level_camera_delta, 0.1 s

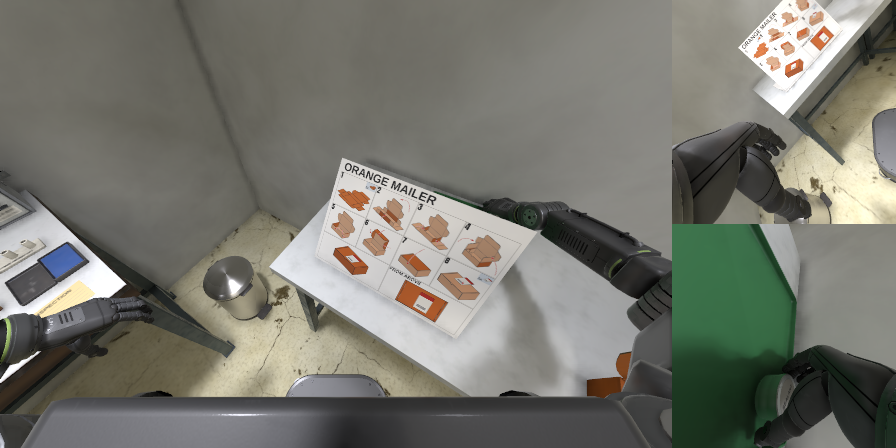R 528 572 472, 44 87 23, -47 0 88, 72, tips 13 -3 105, 17 81 105, 3 81 106, -10 82 102, -23 82 89. L -396 459 99, 0 100 0, -67 0 -74, 66, tips 12 0 105, 18 -79 105, 3 -78 105, -11 -79 102, -23 -80 90. Base. Head 0 52. Camera 1446, 0 78 62, 100 0 0

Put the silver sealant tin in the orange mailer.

R500501500500500500499t500502500i500500500m500500500r500500500l500500500 L500500500t500500500i500500500r500500500l500500500 B500500500
